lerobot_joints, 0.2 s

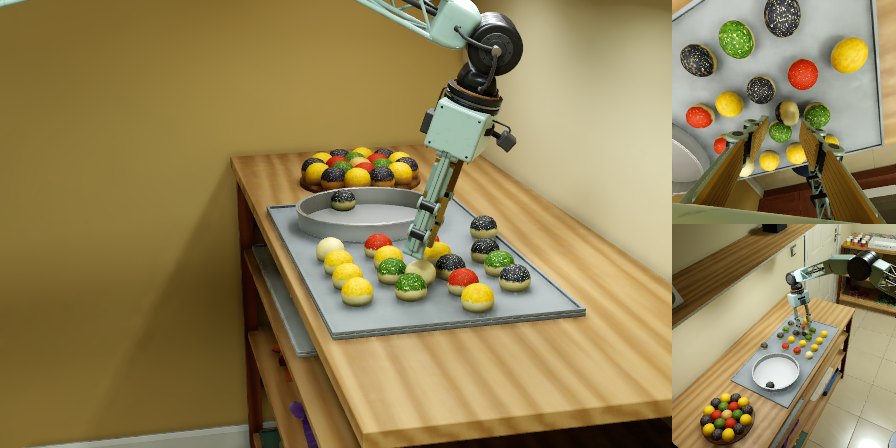R joints 10 72 47 7 79 19, 982 -121 93, -29 17 -94, -51 -86 0, 56. Torso joints 274. Base. Camera 520 -1830 630, 18 94 -28, 98 -19 -2
{"j1.pos": 9.6, "j2.pos": 71.9, "j3.pos": 47.1, "j4.pos": 6.8, "j5.pos": 79.4, "j6.pos": 18.7, "grip.pos": 32, "t1.pos": 273.6, "forward.pos": 0.0, "left.pos": 0.0, "turn_left.pos": 0.0}

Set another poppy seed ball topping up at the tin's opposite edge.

{"j1.pos": 8.8, "j2.pos": 68.8, "j3.pos": 53.4, "j4.pos": 4.8, "j5.pos": 72.3, "j6.pos": 22.5, "grip.pos": 32, "t1.pos": 273.8, "forward.pos": 0.0, "left.pos": -0.2, "turn_left.pos": 0.0}
